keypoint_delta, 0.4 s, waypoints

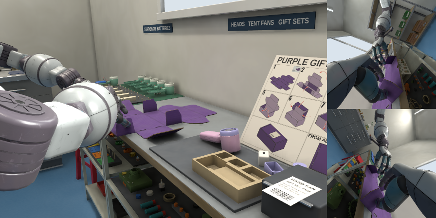R -164 313 1062, 40 70 59, -41 -44 80, 39, tips 21 29 153, 30 88 154, 6 88 155. L -235 313 1202, 72 70 -2, -41 44 80, 40, tips 21 -28 153, 30 -88 154, 6 -88 154. Base. Camera 368, -1 26 97, 100 6 0

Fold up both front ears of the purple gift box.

R503521505488507505486496509t500500501 L507521501499502480495501490t500499500m500501500 B500500500
